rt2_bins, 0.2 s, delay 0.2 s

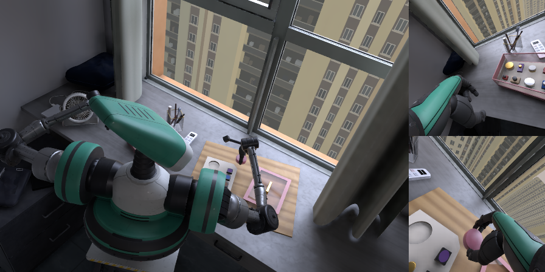R 569 -318 883, 1 -1 -100, 100 -8 1, 45, tips 15 15 124, 24 75 126, 6 75 125, -10 42 57, -22 41 51. L 453 282 1030, 0 -1 -100, -99 -17 0, 23, tips 15 -21 124, 15 -73 126, 7 -44 74, -10 -40 66, -22 -39 60. Base. Camera -625 -201 2046, 74 5 -67, 18 -98 13

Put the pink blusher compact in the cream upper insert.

0 121 159 121 128 129 136 176 128 128 128 128 128 128 128 128 128 128 128 128 128 128 128 128 128 128 128 128 128 192 128 128 128 128 128 128 128 128 128 128 128 128 128 128 128 128 128 128
